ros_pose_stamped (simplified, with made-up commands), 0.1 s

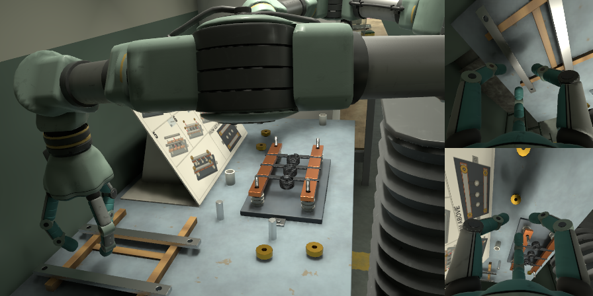R 488 -217 964, 0 0 -100, -96 27 0, 40, tips 0 -28 147, 25 14 147, -24 14 147. L 635 329 942, -1 -1 -100, 1 -100 1, 50, tips 0 33 147, 28 -16 146, -29 -17 147. Base. Camera 272 738 1289, 31 -87 -39, -95 -30 -8
right_pose: {position: {x: 0.4882, y: -0.2170, z: 0.9643}, orientation: {x: 0.604, y: -0.797, z: -0.001, w: 0.001}}
right_gripper: {position: 0.0400}
right_thumb: {thumb_x: 0.0000, thumb_y: -0.0279, thumb_z: 0.1468}
right_index: {index_x: 0.0247, index_y: 0.0142, index_z: 0.1466}
right_middle: {middle_x: -0.0240, middle_y: 0.0137, middle_z: 0.1465}
left_pose: {position: {x: 0.6349, y: 0.3290, z: 0.9418}, orientation: {x: 1.000, y: 0.006, z: -0.004, w: 0.003}}
left_gripper: {position: 0.0502}
left_thumb: {thumb_x: 0.0000, thumb_y: 0.0332, thumb_z: 0.1467}
left_index: {index_x: 0.0282, index_y: -0.0165, index_z: 0.1463}
left_middle: {middle_x: -0.0289, middle_y: -0.0166, middle_z: 0.1467}
base: {forward: 0.0000, left: 0.0000, turn_left: 0.000}

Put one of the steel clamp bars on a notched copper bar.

right_pose: {position: {x: 0.4987, y: -0.2324, z: 0.9650}, orientation: {x: 0.585, y: -0.811, z: -0.002, w: 0.000}}
right_thumb: {thumb_x: 0.0000, thumb_y: -0.0273, thumb_z: 0.1464}
right_index: {index_x: 0.0249, index_y: 0.0143, index_z: 0.1464}
right_middle: {middle_x: -0.0244, middle_y: 0.0138, middle_z: 0.1466}
left_pose: {position: {x: 0.6466, y: 0.3402, z: 0.9190}, orientation: {x: 1.000, y: -0.002, z: 0.000, w: 0.000}}
left_gripper: {position: 0.0501}
left_thumb: {thumb_x: 0.0000, thumb_y: 0.0328, thumb_z: 0.1467}
left_index: {index_x: 0.0278, index_y: -0.0160, index_z: 0.1462}
left_middle: {middle_x: -0.0285, middle_y: -0.0162, middle_z: 0.1467}
base: {forward: -0.0002, left: -0.0001, turn_left: 0.000}
